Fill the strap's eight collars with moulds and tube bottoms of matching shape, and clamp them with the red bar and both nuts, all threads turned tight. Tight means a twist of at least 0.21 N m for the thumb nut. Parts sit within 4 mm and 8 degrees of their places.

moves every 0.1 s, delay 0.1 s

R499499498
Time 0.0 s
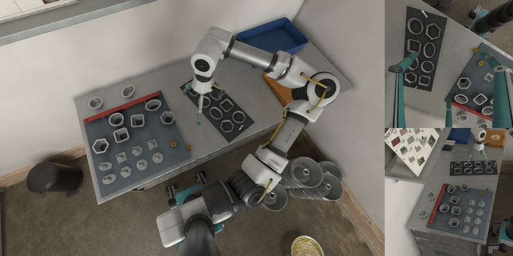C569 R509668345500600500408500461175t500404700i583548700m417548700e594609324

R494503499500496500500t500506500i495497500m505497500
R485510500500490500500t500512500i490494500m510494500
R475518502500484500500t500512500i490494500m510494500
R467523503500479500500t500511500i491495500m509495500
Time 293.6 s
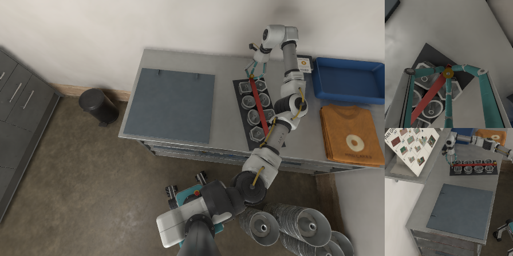C569 R591711420500600500598500521026t500480698i517505698m482510699e600652331

R500487495t500495500i506504500m496503500
R500476490t500492501i506506501m495503501
R502472474500497500500i505506501
R504475457500492500500t500498502
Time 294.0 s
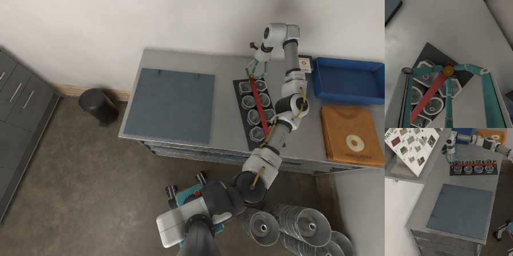C569 R592707419500600500598500520039t500473698i522511699m478513699e600651330

R506484440500488500500t500500501m499501500
R507491430500485500500i501501500
R507495425500483500500
R507497423499482500500
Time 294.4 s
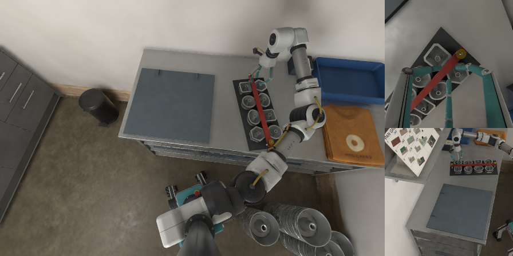C569 R594703402501600501595499532042t500472700i524513699m476514699e613651319

R507498422499482501500
R507498422499483501500
R507499422499483501500
R507499422498482501500
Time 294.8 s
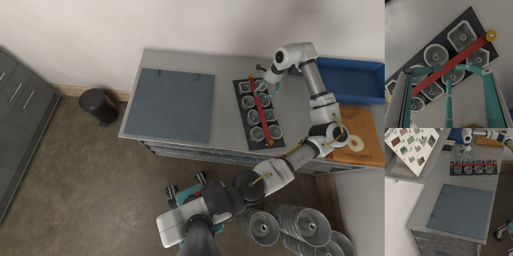C569 R596702379501600501587499549043t500472700i524514699m476514699e628650300

R507499423498482501500e526491432
R508499423498482501500e521491432
R508499423499483501500e518495428
R508499423499483500500
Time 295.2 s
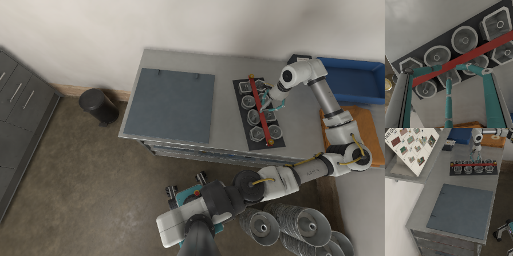C569 R599702355500600501576499565043t500472700i524514699m476514699e637647279

R507499422499483500500
R507499424499483500500
R507499428499483500500e500498427
R506499433499485501500e496503432
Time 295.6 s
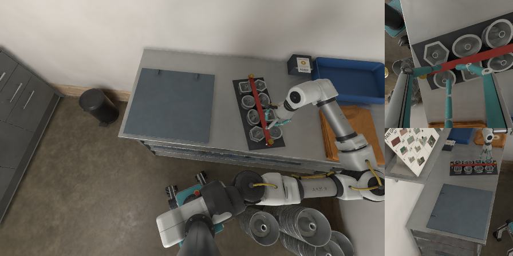C569 R601703332501600501563499578043t500472700i524514699m476514699e640645256

R505499444499488501500
R504499456499492501500
R502499472
hold
